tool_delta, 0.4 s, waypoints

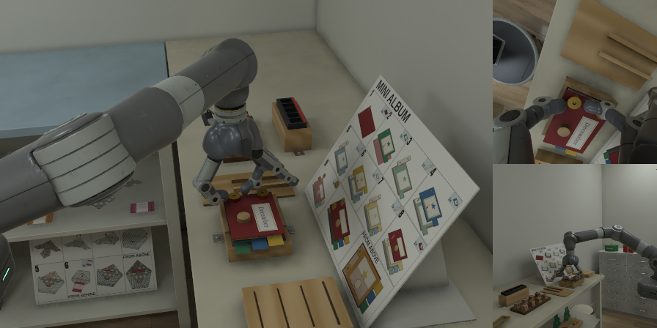R -44 686 1015, 0 100 0, 86 0 50, 28, tips 0 -27 158, 30 124 157, 0 25 160, -30 122 160. Base. Camera 746, -2 52 86, 100 3 0

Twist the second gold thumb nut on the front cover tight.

R500497455491500500537t500480515i500500500m500519515r500504497 B500500500
